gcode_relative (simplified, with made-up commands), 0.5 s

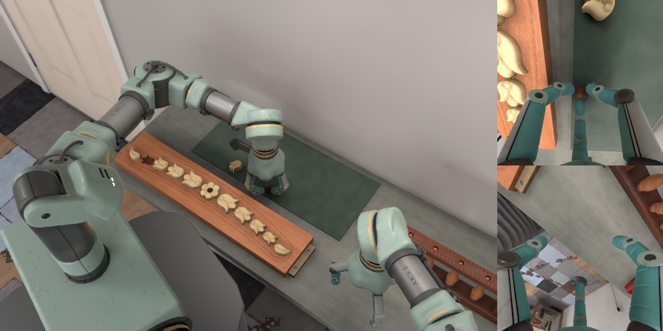R 434 -201 128, 0 0 -100, 52 -85 0, 109, tips 0 -62 146, 54 31 147, -54 31 147. L 462 174 30, -1 0 -100, 62 78 0, 22, tips 0 19 147, 16 -9 146, -16 -10 146. Base. Camera 67 -439 1134, 29 51 -81, 82 -57 -7

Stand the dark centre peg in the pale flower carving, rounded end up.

T1 G91 G1 X0.0 Y0.0 Z0.0 A0.0 B0.0 C0.0 S109.4
T2 G91 G1 X-0.3 Y0.6 Z-0.4 A0.0 B0.0 C0.0 S9.1
T2 M100 (thumb) 0.0 -8.6 -0.3
T2 M100 (index) -6.4 4.4 0.0
T2 M100 (middle) 6.4 4.2 0.0
